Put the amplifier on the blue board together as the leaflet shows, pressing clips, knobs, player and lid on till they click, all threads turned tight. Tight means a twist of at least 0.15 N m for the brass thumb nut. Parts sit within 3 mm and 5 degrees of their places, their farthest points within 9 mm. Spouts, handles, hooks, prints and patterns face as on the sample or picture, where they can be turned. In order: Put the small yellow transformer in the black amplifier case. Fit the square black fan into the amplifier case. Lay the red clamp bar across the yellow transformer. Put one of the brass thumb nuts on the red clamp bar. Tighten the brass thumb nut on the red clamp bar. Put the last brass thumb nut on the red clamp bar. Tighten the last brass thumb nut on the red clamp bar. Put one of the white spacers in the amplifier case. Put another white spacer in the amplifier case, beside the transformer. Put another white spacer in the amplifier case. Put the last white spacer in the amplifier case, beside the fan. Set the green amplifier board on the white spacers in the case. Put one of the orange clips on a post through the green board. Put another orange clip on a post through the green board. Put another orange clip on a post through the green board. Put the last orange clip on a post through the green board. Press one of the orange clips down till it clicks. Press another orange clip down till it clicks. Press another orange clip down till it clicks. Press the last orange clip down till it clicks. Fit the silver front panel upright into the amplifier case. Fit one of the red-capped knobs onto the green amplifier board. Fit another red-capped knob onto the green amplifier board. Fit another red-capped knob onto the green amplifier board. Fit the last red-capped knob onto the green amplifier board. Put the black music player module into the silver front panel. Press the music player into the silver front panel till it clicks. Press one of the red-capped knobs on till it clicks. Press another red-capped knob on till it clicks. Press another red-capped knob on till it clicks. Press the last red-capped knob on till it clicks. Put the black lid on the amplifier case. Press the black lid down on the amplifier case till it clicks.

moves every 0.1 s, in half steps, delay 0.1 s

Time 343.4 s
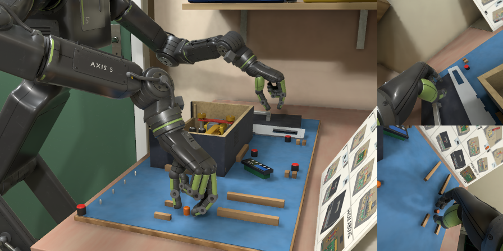C516 R497586421479597485593514465021t515529625i524563625m507565625r490540566l479539559e420506406 L562569549518598494407519533008t515469624i516436625m506456574r490460566l479461560e483538620

Ri500503501
Rt500505500i500498501m500495500
hold
Rt500505500i501497501m500495500
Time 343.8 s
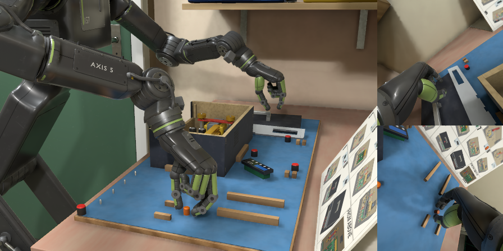C516 R497586421480597485593514465014t515532625i523562625m507562625r490540566l479539559e420506406 L562569549518598494407519533008t515469624i516436625m506456574r490460566l479461560e483538620

Rt500505500i501495500m500495500
Rt499505500i500494500m500495500
Rt499505500i500493500m500494500
Rt500500499i500492499m500499499
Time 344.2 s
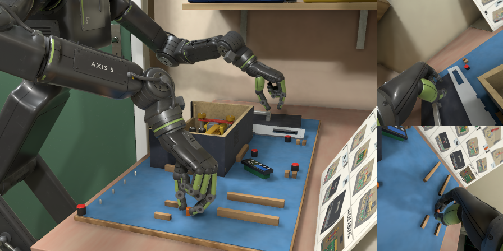C516 R497586420480597485593513465007t515536625i524559627m507557626r490540566l479539559e420506406 L562569549518598494407519533008t515469624i516436625m506456574r490460566l479461560e483538620

Rt500503499i500495499m499498499
Rt500508497i499497498m499496498r500500499l500500499
Rt501509498r500500497l500500497
hold
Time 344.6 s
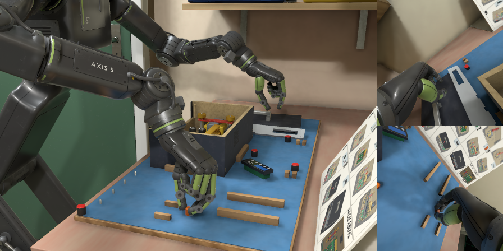C516 R497586421480597485593514465004t515537624i524556626m506556626r490540565l478539558e420506406 L562569549518598494407519533008t515469624i516436625m506456574r490460566l479461560e483538620

Rt500507498r500500497l501501497
Rr500500497
Ri499496499l500501498
hold
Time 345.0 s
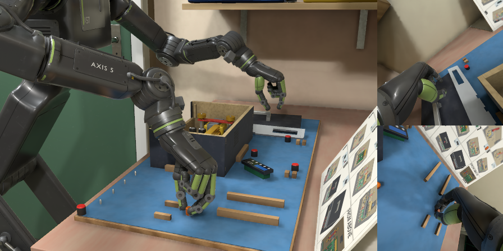C516 R497586421480597485593514465004t516538624i524557626m506556626r490540561l479540555e420506406 L562569549518598494407519533008t515469624i516436625m506456574r490460566l479461560e483538620

R493502503r500501498l500500499
R493492503
R495476503
R507452507500498500500t499505499i500497499
R516438514500496500500r499500500
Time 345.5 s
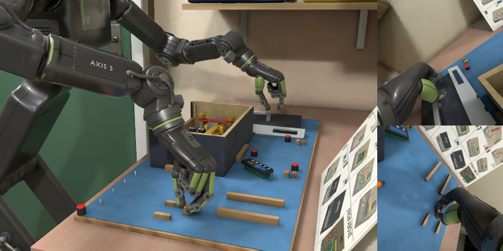C516 R497583421479597485593515465004t516538624i524556626m506556626r490541559l479540554e420504405 L562569548518598494407519533008t515469624i516436625m506456574r490460566l479461560e483538620

R529428524500494500500r499500501
R539422536500492500500l500500501
R546426549500488500500
R546436559500484500500
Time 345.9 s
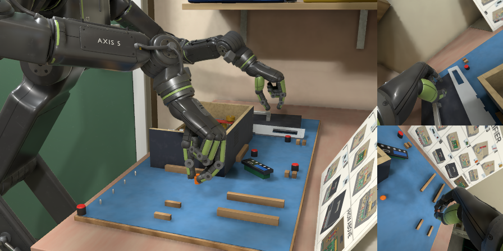C516 R504568427480597484594515470004t515537625i524556626m506556626r490541560l478540554e425504406 L562569549518598494407519533008t515469624i516436625m506456574r490460566l479461560e483538620

R540448572500482500500
R531460583498480500500e560508517
R517472593498476500500
R506482598500474500500
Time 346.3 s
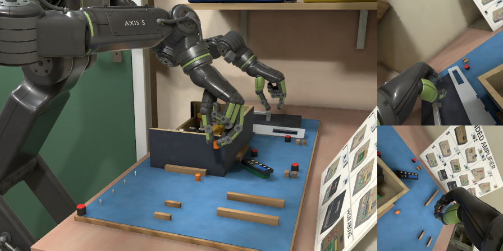C516 R512558443482597481598515484004t515537625i524556626m506556626r490541560l478540555e437506410 L562570548518598494407518533008t515469624i516436625m506456574r490460566l479461560e483539620

R492492598502474500500
R480500596500474500500
R467508592500476500500
R455516587502476500500
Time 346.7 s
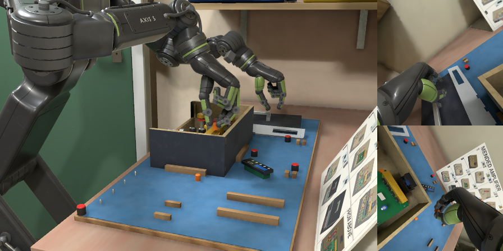C516 R510557464486597478599515503004t515537625i524556626m506556626r490541560l478540555e445510414 L562569549518598494407519533008t515469624i516436625m506456574r490460566l479461560e483538620

R445528577502478500500
R436538566500480500500
R432544549500484498500
R432546537500488498500e482522501
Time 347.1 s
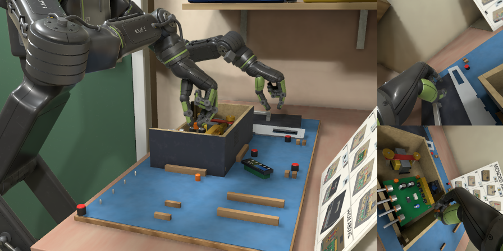C516 R498564479490597477597515519004t515537625i524556626m506556626r490541560l478540555e445517417 L562569549518598494407519533008t515469624i516436625m506456574r490460566l479461560e483538620

R451544521500492500500
R472536510
R487522504
hold
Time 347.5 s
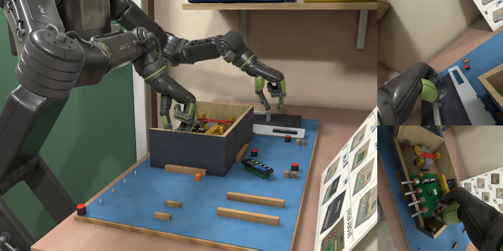C516 R489573483491597476596514524004t515537625i524556626m506556626r490541560l478540555e442520417 L562569549518598494407519533008t515469624i516436625m506456574r490460566l479461560e483538620

hold
hold
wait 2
R500498498
hold
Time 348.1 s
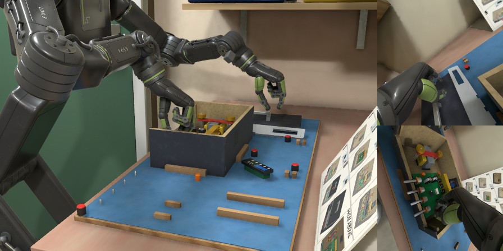C516 R489573483491597476596514524004t515537625i524556626m506556626r490541560l478540555e442520417 L562569549518598494407519533008t515469624i516436625m506456574r490460566l479461560e483538620

hold
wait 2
R496502499500500498500
R496506499
R496510501
